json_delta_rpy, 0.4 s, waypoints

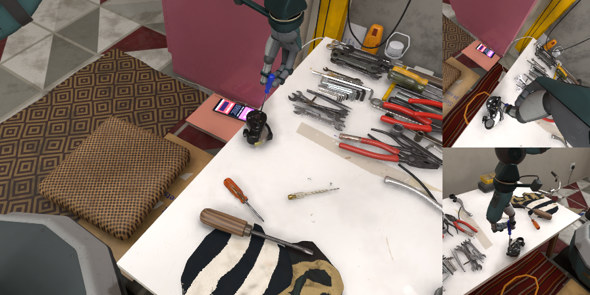R 665 -270 542, -47 1 -88, 87 -13 -47, 0, tips 28 42 123, 18 59 107, 4 47 120. Camera 80 -556 1086, 53 37 -76, 58 -82 0

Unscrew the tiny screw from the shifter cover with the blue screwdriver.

{"arm": {"position": {"x": 2.2, "y": 4.1, "z": -1.7}, "rotation": {"roll": -2.8, "pitch": -0.5, "yaw": 13.5}, "thumb": {"thumb_x": -7.5, "thumb_y": 3.0, "thumb_z": -0.6}, "index": {"index_x": -0.3, "index_y": -0.3, "index_z": -0.4}, "middle": {"middle_x": 0.2, "middle_y": -1.0, "middle_z": -0.3}}}
